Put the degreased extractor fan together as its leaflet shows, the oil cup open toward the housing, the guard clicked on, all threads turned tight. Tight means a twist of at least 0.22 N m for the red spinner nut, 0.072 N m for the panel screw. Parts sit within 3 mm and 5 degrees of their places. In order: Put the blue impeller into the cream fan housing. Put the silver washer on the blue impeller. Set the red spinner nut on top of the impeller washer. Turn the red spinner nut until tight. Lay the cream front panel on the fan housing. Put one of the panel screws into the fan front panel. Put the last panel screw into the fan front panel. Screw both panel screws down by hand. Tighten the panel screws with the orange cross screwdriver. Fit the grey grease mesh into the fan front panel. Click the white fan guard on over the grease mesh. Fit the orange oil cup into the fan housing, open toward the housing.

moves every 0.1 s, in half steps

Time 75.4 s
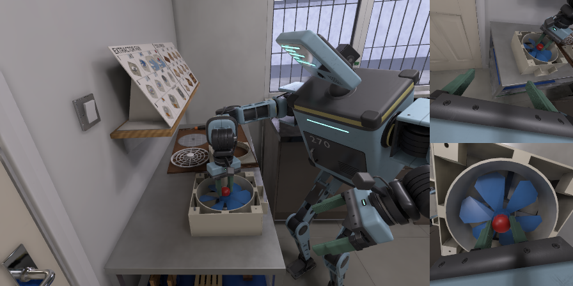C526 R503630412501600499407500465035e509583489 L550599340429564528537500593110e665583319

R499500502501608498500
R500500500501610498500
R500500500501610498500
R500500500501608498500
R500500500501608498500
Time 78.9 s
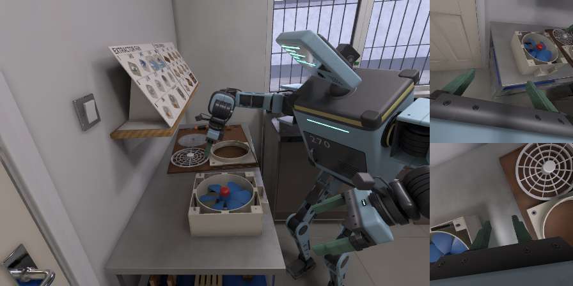C526 R485617468466594504512500599045e513572543 L550599340429564528537500593110e665583319

R489522598501460519500
R491524597499460518480
R495524598497460520500
R501526598497460520500
R506524597495460517500
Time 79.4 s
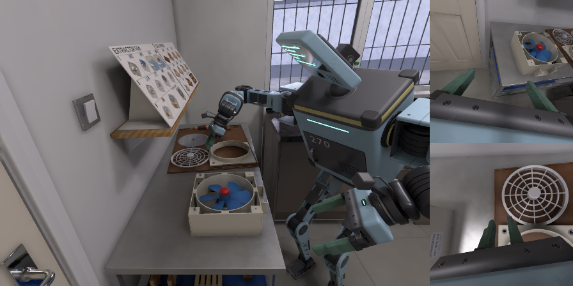C526 R483623495451586486474501597025e537576575 L550599340429564528537500593110e665583319

R510524596494460517500
R514524595492460516500e641494570
R517524591492460516500
R515518578492466514500e605478532
R514514564493472511500e576468518
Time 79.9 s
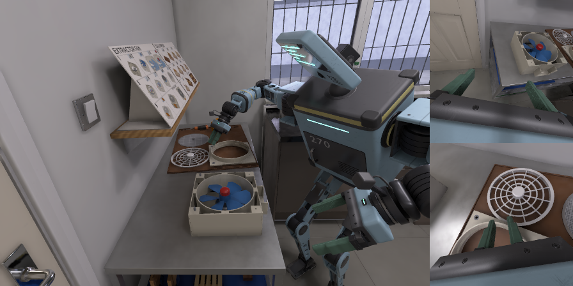C526 R487630521448576460440501580025e571573591 L551598340429564528537500593110e665583319

R514512555494474509500
R512512555494476509500
R512512555492476508500
R515512554492476508500
R515512545492478508500
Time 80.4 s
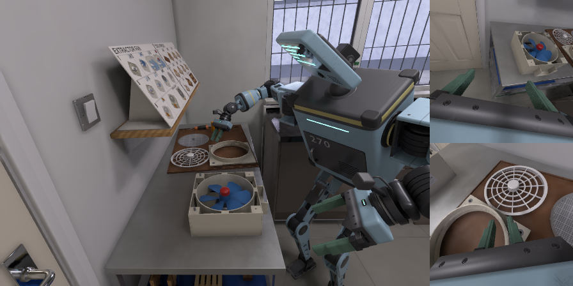C526 R491633536453568444424501565025e585574593 L550599340429564528537500593110e665582319

R508506523
hold
hold
hold
R501526498500498500500
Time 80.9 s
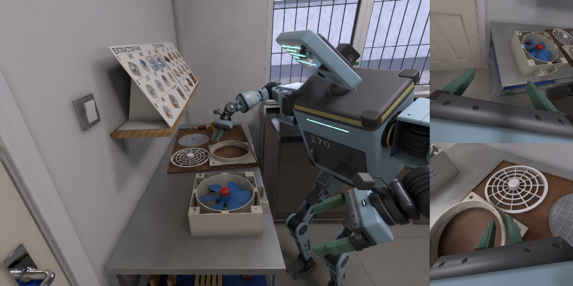C526 R491634537454567442422501563025e588577593 L550599340429564528537500593110e665582319

R499550498
R497542497e488518499
R498520499
R502506501
R502502501
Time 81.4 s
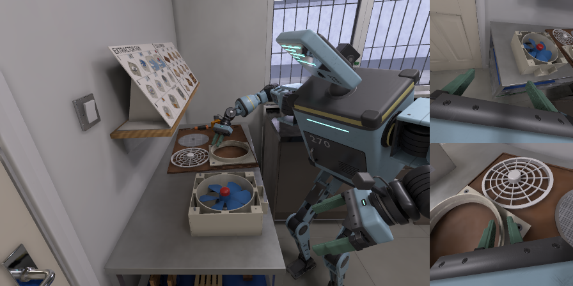C526 R491641537454567441422501562025e586580593 L550599340429564528537500593110e665582319

R500500500502500501474
hold
R500500500
hold
hold
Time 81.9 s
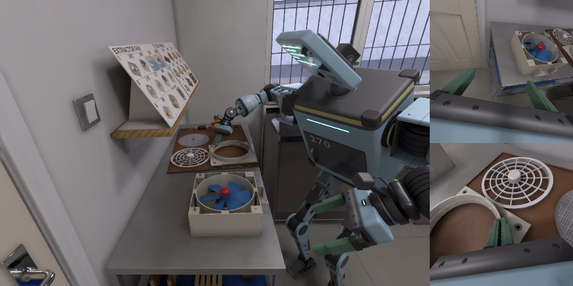C526 R491641537454567442422500562003e586580593 L550599340429564528537500593110e665582319

hold
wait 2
R500474500
R500446494
R498434467
R495436439498502499500e482472499
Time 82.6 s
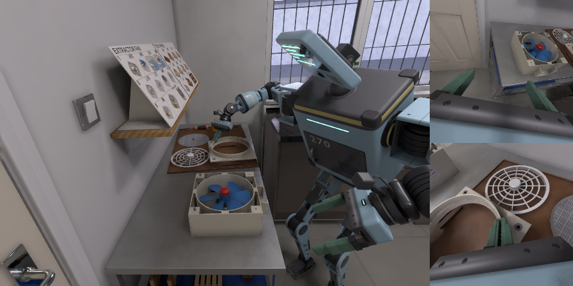C526 R491634536454568442422500562003e586576593 L550599340429564528537500593110e665582319

R492442419e468472498
R492446411498502499500e456476495
R492450405499502498500e442482491
R492452405498504499500e437490488
R492460403e431502486
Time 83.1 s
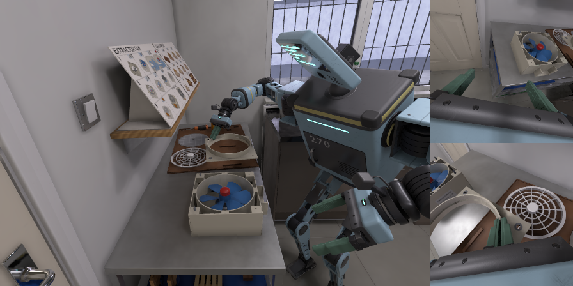C526 R489618511452568444423499564003e573570592 L550599340429564528537500593110e665583319

R493464401499504498500e419512479
R489470398
R490480396496502499500
R492484395496502499500
R494488395498504499500
